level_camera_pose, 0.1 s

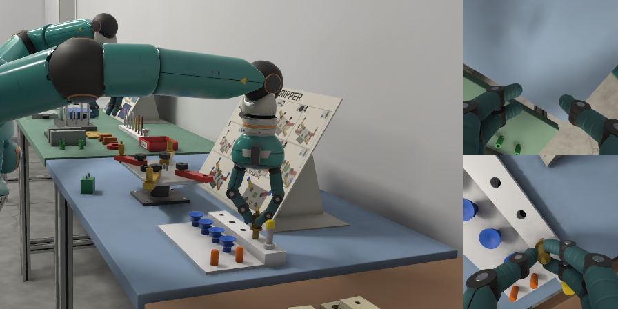R 55 300 1002, 0 100 1, 99 0 -16, 3, tips 0 -10 146, 12 11 147, -12 9 146. L -353 212 1671, 0 100 0, -57 0 -82, 41, tips 0 30 145, 12 -29 146, -12 -29 146. Base. Camera 1217, 1 19 98, 100 -5 0
R514575500500600501599500484003t500500500i500500500m500500500 L412553668500600500443500418041t500500500i500500500m500500500 B500500500

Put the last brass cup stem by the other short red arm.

R513570502500600501599500484000t500505498i500494498m500498499 Lm500501500
